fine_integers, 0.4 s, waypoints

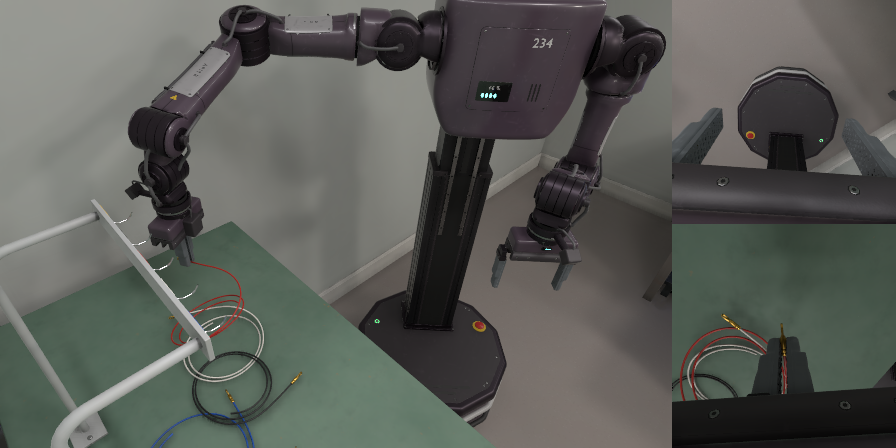R 340 -638 123, 0 0 -100, -97 24 0, 5. L 357 47 119, 0 0 -100, 0 -100 0, 110. Camera 1001 -313 741, -79 -3 -61, -5 100 2
34010,-63841,12297,19393,-24716,-58,456,35708,4686,11933,-31388,2,35,11000

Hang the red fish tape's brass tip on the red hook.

36808,-65100,27264,19440,-24763,2892,10,35686,4715,11941,-31405,1,15,11000
